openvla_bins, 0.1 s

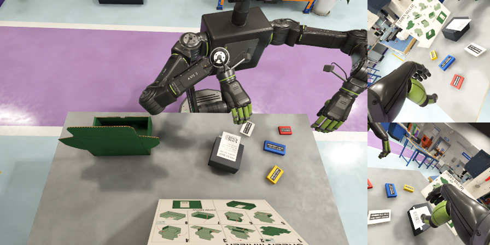R 210 -29 760, 14 69 71, 45 59 -67, 39, tips 15 20 124, 21 74 125, 4 74 125, -13 75 122, -27 77 109. L 537 -9 812, -2 47 88, 54 -74 40, 51, tips 15 -14 124, 21 -80 125, 4 -80 125, -13 -80 121, -28 -83 109. Base. Camera 1657, 2 -46 -89

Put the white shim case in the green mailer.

128 128 128 128 128 128 106 128 128 128 128 128 128 128 128 128 128 128 128 128 128 128 128 128 128 128 128 128 137 128 128 128 128 128 128 128 128 128 128 128 128 128 128 128 129 131 128
